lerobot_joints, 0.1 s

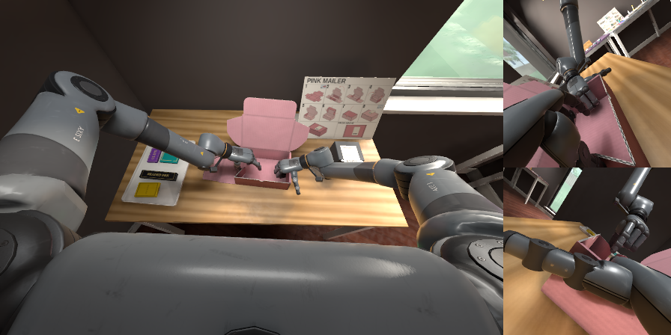R joints 49 43 -106 59 -1 46 43, 473 -116 800, -3 30 -95, -5 95 30, 14, tips 123 3 44, 23 33 95, 6 35 93, -12 32 90. L joints 78 42 -130 94 57 21 14, 475 30 875, 2 -24 -97, -9 97 -24, 50, tips 16 -2 124, 28 -93 125, 6 -44 75, -13 -40 67. Torso joints 805. Base. Head 3 61. Camera 111 4 1541, 48 2 -88, 4 -100 0
{"right_j1.pos": 48.6, "right_j2.pos": 42.8, "right_j3.pos": -105.6, "right_j4.pos": 58.8, "right_j5.pos": -1.1, "right_j6.pos": 46.0, "right_j7.pos": 42.9, "right_grip.pos": 14, "right_thumb_x.pos": 123.0, "right_thumb_y.pos": 3.5, "right_thumb_z.pos": 44.5, "right_index_x.pos": 22.9, "right_index_y.pos": 32.5, "right_index_z.pos": 95.0, "right_middle_x.pos": 5.6, "right_middle_y.pos": 34.8, "right_middle_z.pos": 93.3, "right_ring_x.pos": -11.8, "right_ring_y.pos": 31.7, "right_ring_z.pos": 90.2, "left_j1.pos": 78.1, "left_j2.pos": 42.4, "left_j3.pos": -129.5, "left_j4.pos": 94.1, "left_j5.pos": 56.6, "left_j6.pos": 21.2, "left_j7.pos": 13.8, "left_grip.pos": 52, "left_thumb_x.pos": 16.2, "left_thumb_y.pos": -1.8, "left_thumb_z.pos": 124.1, "left_index_x.pos": 27.8, "left_index_y.pos": -93.1, "left_index_z.pos": 124.7, "left_middle_x.pos": 5.6, "left_middle_y.pos": -43.8, "left_middle_z.pos": 74.9, "left_ring_x.pos": -13.1, "left_ring_y.pos": -40.1, "left_ring_z.pos": 66.8, "t1.pos": 804.6, "forward.pos": 0.0, "left.pos": 0.0, "turn_left.pos": 0.0, "pan.pos": 2.5, "tilt.pos": 61.3}

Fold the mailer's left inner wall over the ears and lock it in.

{"right_j1.pos": 46.3, "right_j2.pos": 39.4, "right_j3.pos": -105.5, "right_j4.pos": 52.7, "right_j5.pos": 0.7, "right_j6.pos": 49.9, "right_j7.pos": 40.9, "right_grip.pos": 13, "right_thumb_x.pos": 123.0, "right_thumb_y.pos": 4.8, "right_thumb_z.pos": 44.6, "right_index_x.pos": 23.1, "right_index_y.pos": 32.9, "right_index_z.pos": 95.4, "right_middle_x.pos": 5.6, "right_middle_y.pos": 35.5, "right_middle_z.pos": 93.9, "right_ring_x.pos": -11.9, "right_ring_y.pos": 32.4, "right_ring_z.pos": 90.6, "left_j1.pos": 77.8, "left_j2.pos": 48.0, "left_j3.pos": -130.0, "left_j4.pos": 95.7, "left_j5.pos": 58.5, "left_j6.pos": 25.0, "left_j7.pos": 12.3, "left_grip.pos": 54, "left_thumb_x.pos": 17.0, "left_thumb_y.pos": 0.1, "left_thumb_z.pos": 124.1, "left_index_x.pos": 28.0, "left_index_y.pos": -93.4, "left_index_z.pos": 124.7, "left_middle_x.pos": 5.6, "left_middle_y.pos": -43.8, "left_middle_z.pos": 75.5, "left_ring_x.pos": -13.1, "left_ring_y.pos": -40.1, "left_ring_z.pos": 66.1, "t1.pos": 804.0, "forward.pos": 0.0, "left.pos": 0.0, "turn_left.pos": 0.0, "pan.pos": 2.5, "tilt.pos": 61.3}
